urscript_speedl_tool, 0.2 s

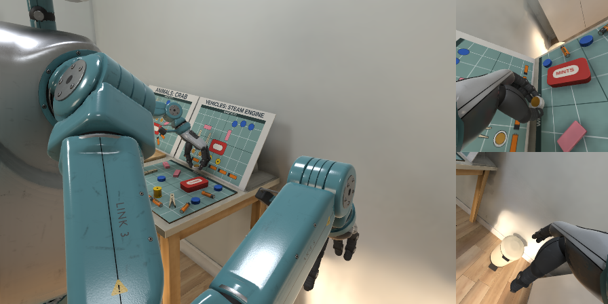R 188 357 423, 0 100 0, 71 0 70, 96, tips 15 -12 123, 21 106 124, 4 106 125. L -102 452 1075, 0 100 0, -97 0 25, 24, tips 15 -26 124, 24 -66 125, 6 -64 124. Base. Camera 1242, 2 34 94, 100 -4 0

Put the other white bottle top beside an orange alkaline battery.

speedl(in_tool([0.000, 0.000, 0.000, 0.00, 0.00, 0.00]), a=5) # right
rq_move(0) # right
set_thumb([0.000, 0.000, 0.000]) # right
set_index([0.000, 0.000, 0.000]) # right
set_middle([0.000, 0.000, 0.000]) # right
speedl(in_tool([0.020, 0.024, -0.067, 0.00, 0.00, 0.00]), a=5) # left
rq_move(231) # left
set_thumb([-0.002, 0.017, 0.003]) # left
set_index([0.001, -0.015, 0.005]) # left
set_middle([0.000, -0.006, 0.003]) # left
set_base([0.000, 0.000, 0.00])
